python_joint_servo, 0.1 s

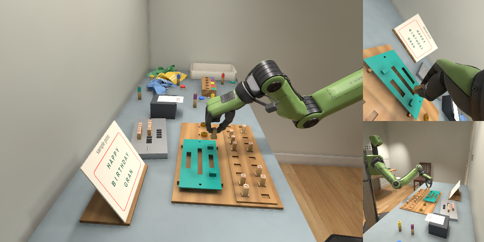R joints 35 36 94 -98 13, 562 -482 128, -13 -33 -94, 85 -53 7, 1, tips 15 34 124, 16 57 125, 7 44 64, -10 42 57. Torso joints 616. Base. Camera 1077 6 482, -56 -71 -42, -79 61 3
arm.servo_j([0.614, 0.623, 1.639, -1.710, 0.225])
arm.gripper.move(0.001)
arm.move_thumb(0.015, 0.034, 0.124)
arm.move_index(0.016, 0.057, 0.125)
arm.move_middle(0.007, 0.044, 0.064)
arm.move_ring(-0.010, 0.042, 0.057)
torso.move(0.616)
base.move(0.000, 0.000, 0.000)

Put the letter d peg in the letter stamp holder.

arm.servo_j([0.742, 0.585, 1.403, -1.522, 0.106])
arm.gripper.move(0.000)
arm.move_thumb(0.016, 0.048, 0.119)
arm.move_index(0.018, 0.045, 0.120)
arm.move_middle(0.007, 0.045, 0.062)
arm.move_ring(-0.010, 0.043, 0.056)
